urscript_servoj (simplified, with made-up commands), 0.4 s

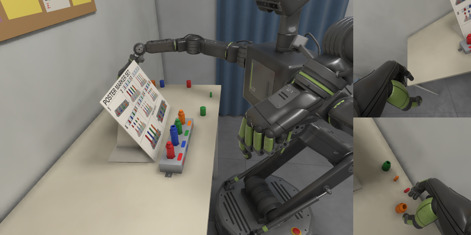R joints 94 59 -96 50 105 -55 -20, 611 -512 72, 0 0 -100, 99 13 0, 43, tips 15 18 124, 24 75 125, 6 76 126, -10 41 66, -22 39 60. L joints 130 88 -79 108 98 -102 17, 340 430 301, 0 0 -100, -100 9 0, 27, tips 15 -17 125, 15 -75 125, 6 -44 74, -10 -41 66, -21 -39 59. Torso joints 277. Base. Camera 544 728 599, -13 -84 -53, -98 20 -8
right: servoj([1.6473, 1.0214, -1.6719, 0.8755, 1.8373, -0.9521, -0.3504])
right: rq_move(141)
right: set_thumb([0.015, 0.018, 0.124])
right: set_index([0.024, 0.075, 0.125])
right: set_middle([0.006, 0.076, 0.126])
right: set_ring([-0.010, 0.041, 0.066])
right: set_little([-0.022, 0.039, 0.060])
left: servoj([2.2766, 1.5382, -1.3854, 1.8887, 1.7042, -1.7888, 0.3054])
left: rq_move(182)
left: set_thumb([0.015, -0.017, 0.125])
left: set_index([0.015, -0.075, 0.125])
left: set_middle([0.006, -0.044, 0.074])
left: set_ring([-0.010, -0.041, 0.066])
left: set_little([-0.021, -0.039, 0.059])
set_torso([0.277])
set_base([0.000, 0.000, 0.0000])

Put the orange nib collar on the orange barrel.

right: servoj([1.5788, 1.0260, -1.6596, 0.8846, 1.8454, -0.8938, -0.3607])
right: rq_move(170)
right: set_thumb([0.015, 0.023, 0.124])
right: set_index([0.024, 0.071, 0.125])
right: set_middle([0.006, 0.069, 0.126])
right: set_little([-0.021, 0.039, 0.060])
left: set_index([0.015, -0.076, 0.125])
left: set_ring([-0.010, -0.041, 0.065])
set_base([0.000, 0.000, -0.0004])
